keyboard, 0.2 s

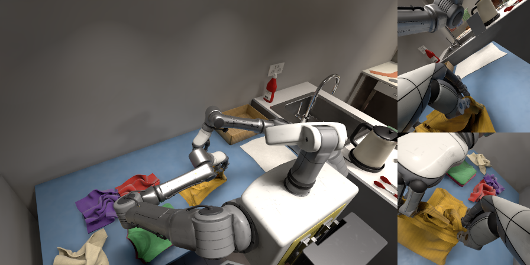R 75 920 887, 15 98 13, -73 20 -65, 1, tips 18 45 133, 24 62 135, 6 63 136, -11 58 131. L 167 929 787, 17 97 16, -73 23 -65, 0, tips 18 -47 131, 24 -63 134, 7 -62 134, -11 -59 132. Base. Camera 1081, 4 66 75, 100 -5 0

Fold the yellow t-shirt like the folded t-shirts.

R> a18 f8 s14 i1 q1 l1 x1 index 1 -1 0 L> a15 f7 s14 l1
